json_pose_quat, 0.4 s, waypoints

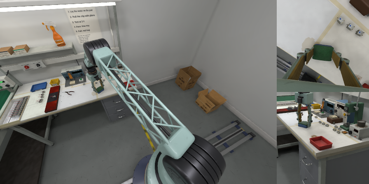R 1016 284 31, 0 1 -100, 49 -87 0, 81. Camera 53 179 896, 62 -26 -74, -39 -92 0
{"arm": {"position": [1.016, 0.284, 0.031], "rotation": [0.003, -0.968, -0.252, -0.002], "gripper": 0.081}}

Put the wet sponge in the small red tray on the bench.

{"arm": {"position": [1.016, 0.242, 0.030], "rotation": [-0.001, -0.968, -0.252, 0.001], "gripper": 0.079}}
